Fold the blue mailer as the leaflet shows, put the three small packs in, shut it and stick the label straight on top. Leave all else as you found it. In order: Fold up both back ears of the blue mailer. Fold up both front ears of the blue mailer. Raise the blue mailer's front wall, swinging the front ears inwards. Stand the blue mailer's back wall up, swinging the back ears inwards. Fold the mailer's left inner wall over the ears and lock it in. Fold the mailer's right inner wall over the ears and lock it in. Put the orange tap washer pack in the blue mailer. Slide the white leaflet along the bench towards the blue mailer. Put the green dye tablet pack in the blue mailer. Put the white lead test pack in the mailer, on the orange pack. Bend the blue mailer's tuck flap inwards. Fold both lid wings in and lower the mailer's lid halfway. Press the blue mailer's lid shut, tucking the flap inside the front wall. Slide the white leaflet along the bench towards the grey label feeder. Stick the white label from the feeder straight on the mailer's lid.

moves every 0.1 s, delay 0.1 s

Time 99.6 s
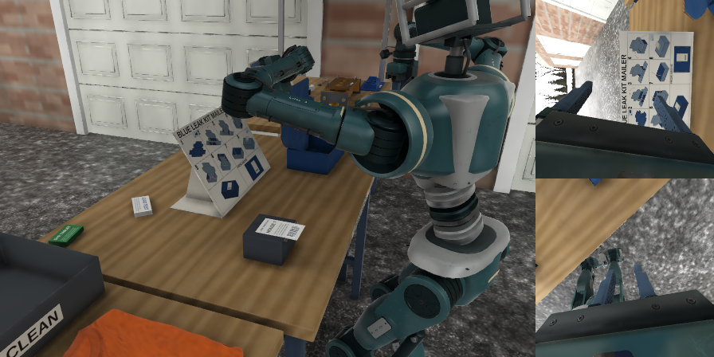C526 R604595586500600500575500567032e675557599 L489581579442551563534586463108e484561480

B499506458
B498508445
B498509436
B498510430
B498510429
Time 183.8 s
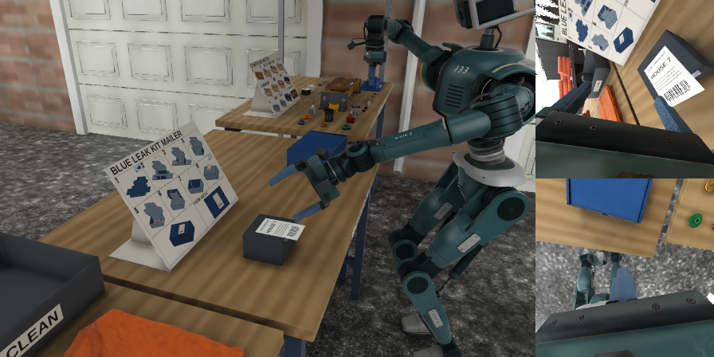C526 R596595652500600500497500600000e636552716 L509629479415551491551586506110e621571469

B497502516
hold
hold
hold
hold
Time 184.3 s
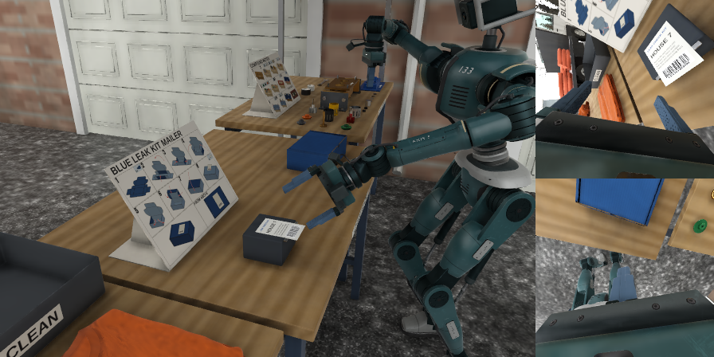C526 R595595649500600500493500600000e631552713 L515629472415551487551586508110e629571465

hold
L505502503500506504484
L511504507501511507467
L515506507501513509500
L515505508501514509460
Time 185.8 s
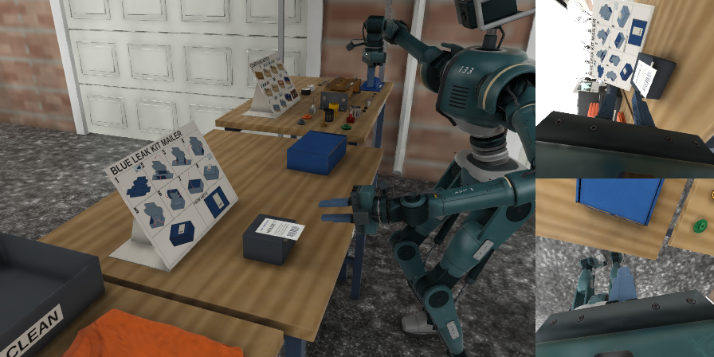C526 R595595649500600500493500600000e631552713 L531634480408521534519598493027e653602459

L499499501500500500500
hold
L499503500
L496518502
L492533504
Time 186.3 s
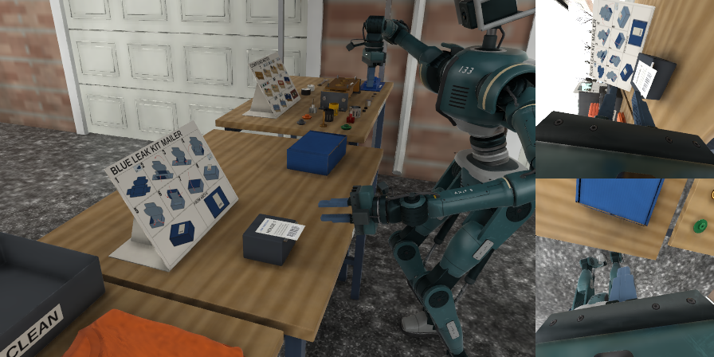C526 R595595649500600500493500600000e631552713 L530635481408520535519598493027e653602459

L488537505
L485533506500500500497
L483521507
L482510507
L481504507
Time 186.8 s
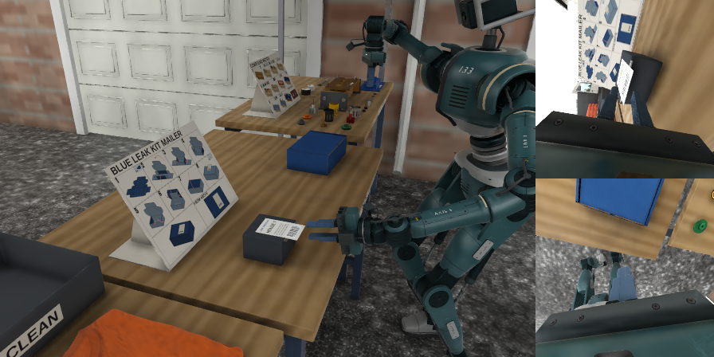C526 R595595649500600500493500600000e631552713 L524650484408520535519598493024e645614467

L483502506
L490501504
L497500501
hold
L500500499500500500476
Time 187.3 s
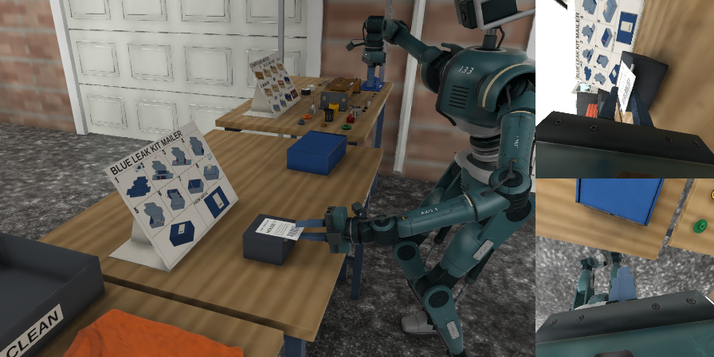C526 R595595649500600500493500600000e631552713 L517651486408520535519598493024e638616471

hold
hold
hold
hold
hold
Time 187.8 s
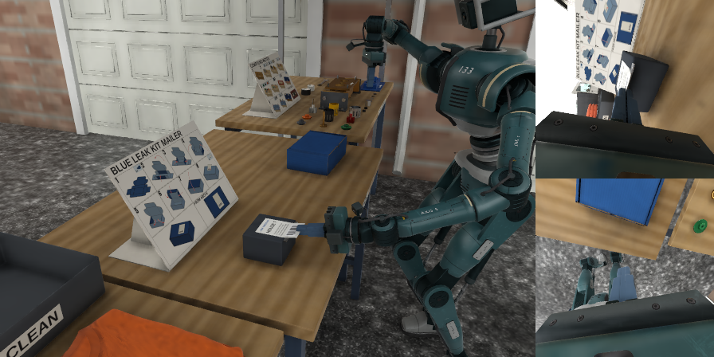C526 R595595649500600500493500600000e631552713 L517651486408520535519598493000e638616471

L508494497
L515485494
L521475492
L518466494
L515462495
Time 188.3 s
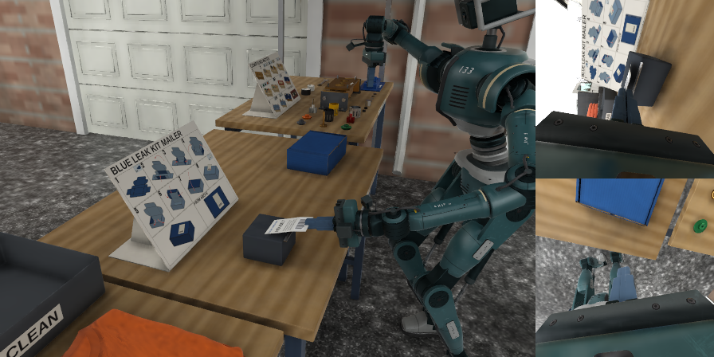C526 R595595649500600500493500600000e631552713 L522645484408520534519598493000e644612466

L513460496
L508459498
L502462499
L500476500
L500492500
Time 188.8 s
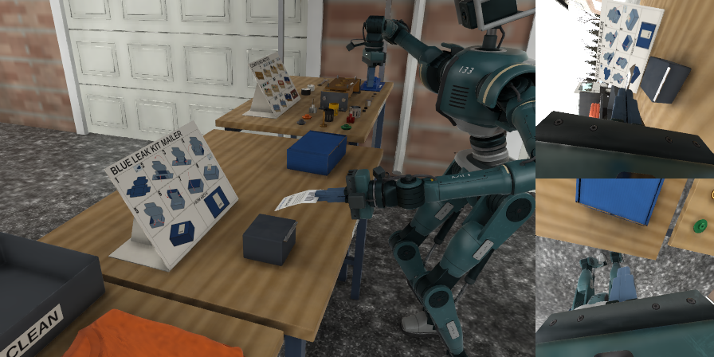C526 R595595649500600500493500600000e631552713 L528623482408520534519598493000e651596458

hold
hold
hold
hold
B500500496
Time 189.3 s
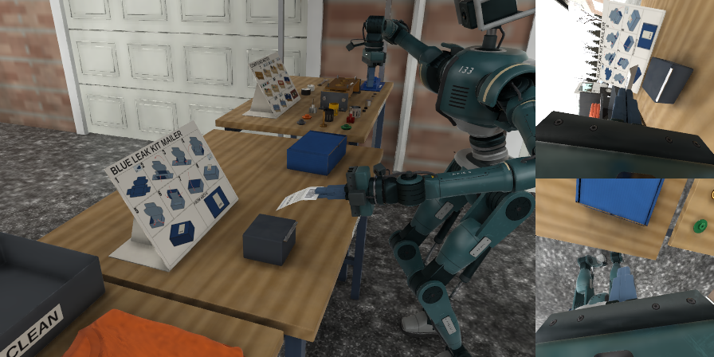C526 R595595649500600500493500600000e631552713 L528623482408520535519598493000e651595458

B502499486
B503499472
B505498458
B506497445
B507497437
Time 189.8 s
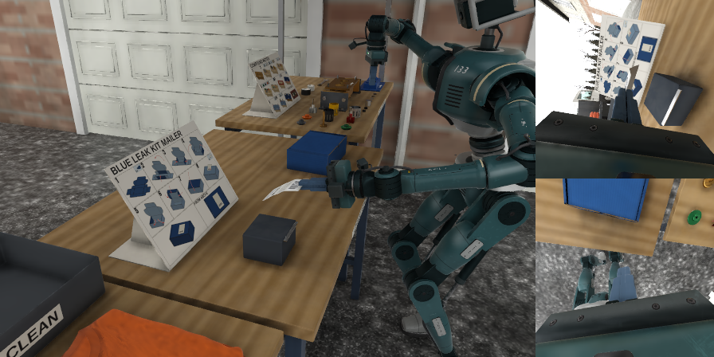C526 R599595657500600500503500600000e639552717 L517623497412520543518598491000e640595460

B507497430
B508496427
B508496427
B507496432
B506497439
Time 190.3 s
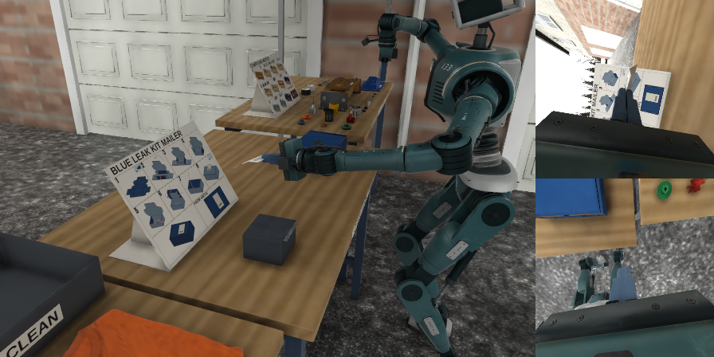C526 R615595677500600500529500596000e669553724 L494623545427520565515598487000e604595476

B505498448
B504498459
B503499474
B502500489
hold
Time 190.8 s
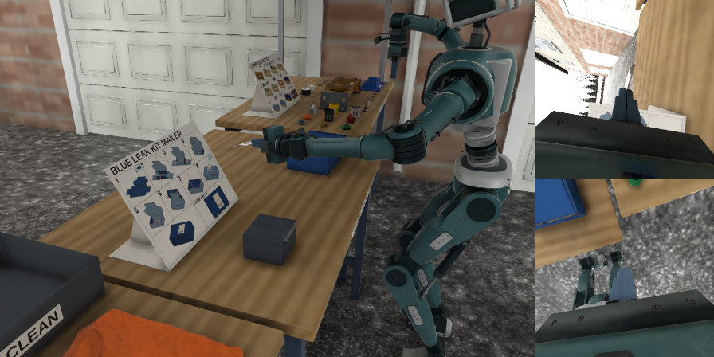C526 R627595686500600500543500590000e690553724 L487622575438520575513598484000e583595492

hold
hold
hold
hold
hold
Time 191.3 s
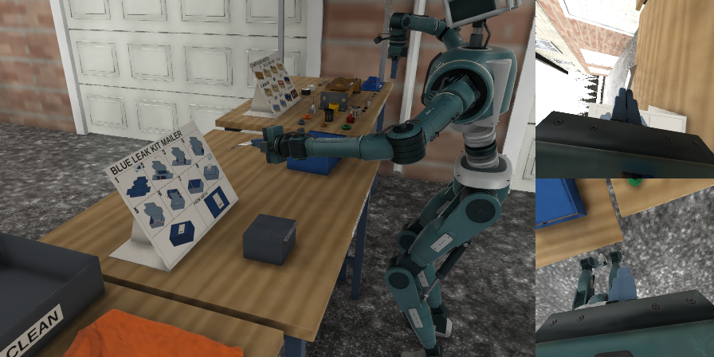C526 R627595686500600500543500590000e690552724 L487623574437520575513598484000e582595492

L512501514500498500500
L524503527500496500500
L530504534500495500500
L530503533500495500500
L530503533500495500500
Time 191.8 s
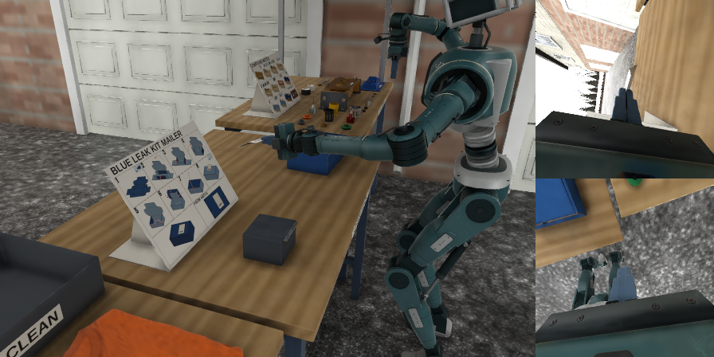C526 R627595686500600500543500590000e690552724 L497624585433520572514598485000e583596492

L529504532500495500500
L529504533500495500500
L529504533500495500500
L529504533500495500500
L529504533500495500500
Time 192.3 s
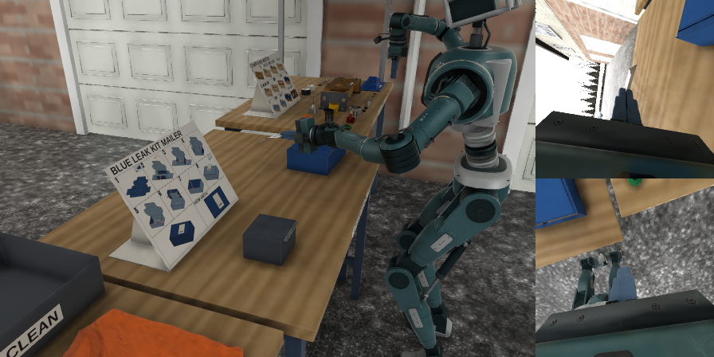C526 R627595686500600500543500590000e690552724 L513626602427520565515598487000e581603496

L529503532500495500500
L530504533500495500500e490522529
L529504532500495500500
L529503533500495500500
L529504533500495499500
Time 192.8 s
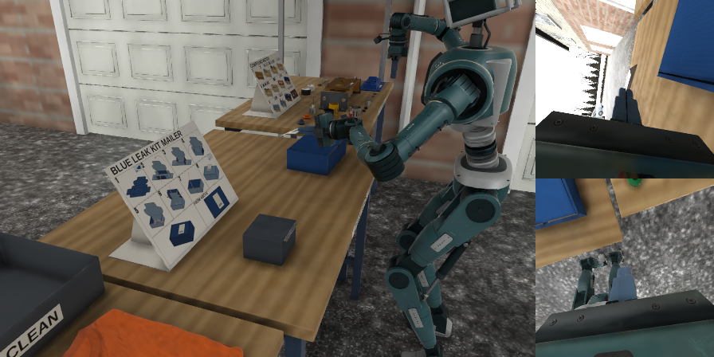C526 R627595686500600500543500590000e690552724 L529627619421520558516598488000e576615511

R497502499500500500510 L529504532500495500500
R480510493501500502507 L530503533500495500500
R462520487502500504505 L529503532500495500500
R453525484502500505500 L528504532500495500500e505519547
R451525484502500506507 L529505532500495500500
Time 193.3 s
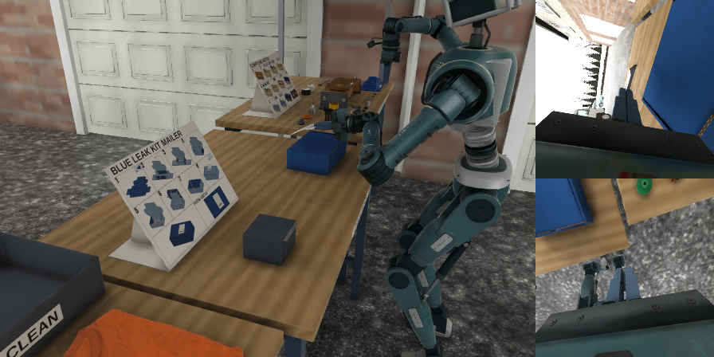C526 R619599683497600502543499590005e683549723 L544629635416520551518598490000e577629534

R451525484502500506500 L530504532500496500500
R452525484502500506504e455493487 L528506530499496500500
R452525484502500506500 L521514523499496500500
R451525484502500507504 L515522515
R451524483502500507500 L508526506
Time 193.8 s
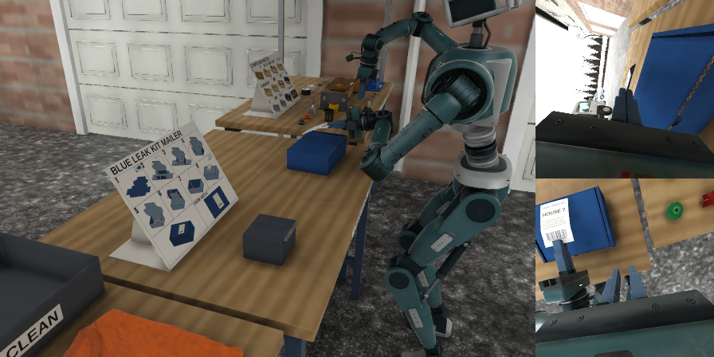C526 R591614674487599507543499590020e658546717 L559634651412521543518598490000e584637557

R451524483503500506504 L505526501
R451525483503500506500e458509475 L503523499
R451525484502500506504e461511474 L503520498
R452524484502500506500e464514474 L502511499
R451524484502500506504e465517472 L501504499
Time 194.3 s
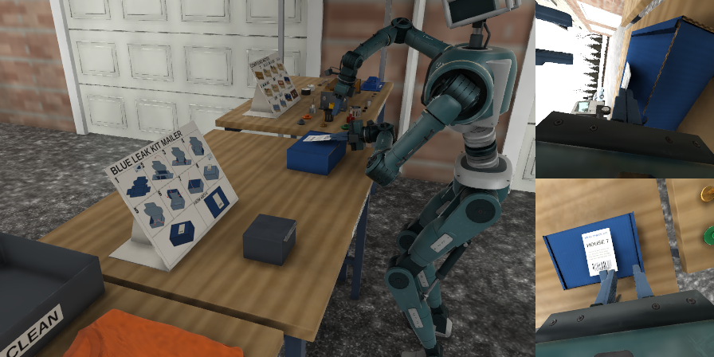C526 R567626667478597511543499590028e635550706 L561645652412521543518598491000e588640557

R451525484502500506500
R455522485502500506500
R471514491
R489505497501500502500
hold
